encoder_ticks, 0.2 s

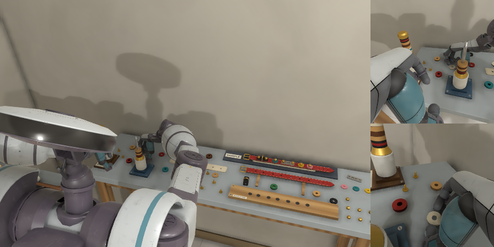R joints 87 -5 -77 30 105 -49 -25, 848 244 820, -32 28 -91, 65 76 1, 21, tips 25 29 133, 26 86 135, 9 54 93. L joints 122 74 -122 134 32 -57 119, 602 271 984, 20 -37 -91, -87 -49 1, 29, tips 24 -24 133, 25 -92 135, 9 -54 93. Torso joints 498. Camera -344 -437 1934, 78 28 -57, 29 -95 -7
3039,1992,1171,2388,3238,1486,1767,21,25,29,133,26,86,135,9,54,93,3432,2891,658,3571,2409,1396,3402,29,24,-24,133,25,-92,135,9,-54,93,498

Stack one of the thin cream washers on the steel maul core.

3038,1989,1173,2382,3240,1486,1761,17,24,31,134,26,81,135,9,54,93,3432,2891,658,3570,2410,1396,3401,29,24,-23,133,25,-92,135,9,-54,92,498
